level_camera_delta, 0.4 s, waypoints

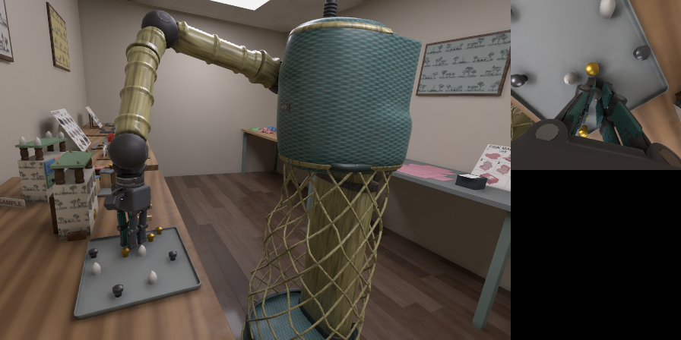R -297 362 626, -1 100 1, -90 -1 44, 13. Base. Camera 394, 2 25 97, 100 -6 0

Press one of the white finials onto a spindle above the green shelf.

R437362497501530499487 B500500500
